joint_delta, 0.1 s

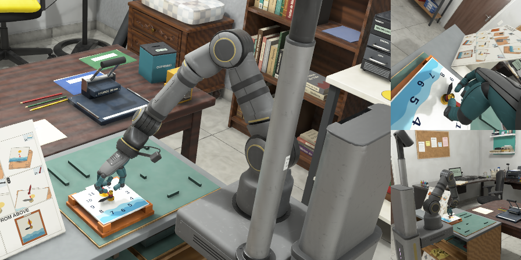R joints 2 32 23 120 60 24 -117, 395 221 68, 0 0 -100, 18 98 0, 8, tips 14 24 90, 15 54 92, 5 36 62. Torso joints 533. Base. Camera -593 960 974, 60 -63 -49, -68 -73 10

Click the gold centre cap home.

R501492498500496513509501t500499500i500500500m500500500 B500500500
